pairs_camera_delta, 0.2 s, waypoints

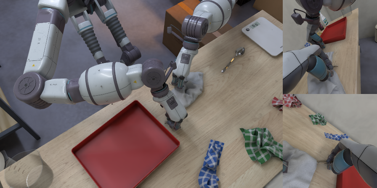R 124 104 996, -2 48 88, 61 70 -37, 0, tips 19 47 153, 30 65 155, 6 61 150. L 159 -54 1090, -1 54 84, 25 -81 53, 0, tips 21 -44 153, 30 -64 152, 7 -65 151. Base. Camera 1790, 0 -50 -87

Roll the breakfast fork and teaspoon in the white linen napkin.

R: position x=+1 y=-1 z=+2 rotation rx=+0.5 ry=-0.5 rz=+0.4 thumb thumb_x=+1 thumb_y=+31 thumb_z=-14 index index_x=-1 index_y=-13 index_z=-5 middle middle_x=+1 middle_y=-15 middle_z=-10 | L: position x=+1 y=+4 z=+2 rotation rx=-0.5 ry=-0.1 rz=+0.0 grip=+6 thumb thumb_x=+0 thumb_y=+0 thumb_z=+0 index index_x=+0 index_y=-6 index_z=+2 middle middle_x=+0 middle_y=-6 middle_z=+3 | base forward=+1 left=+0 turn_left=+0.0
